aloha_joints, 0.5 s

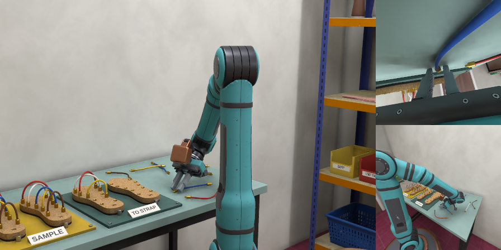R joints 28 -2 133 33 91 -149, 419 -54 17, -24 75 -62, -95 -31 0, 20. Camera -980 1003 627, 77 -61 -21, -62 -79 1
[0.491, -0.034, 2.328, 0.576, 1.587, -2.601, 0.19]

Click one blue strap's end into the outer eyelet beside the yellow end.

[0.493, -0.047, 2.320, 0.578, 1.603, -2.589, 0.00]
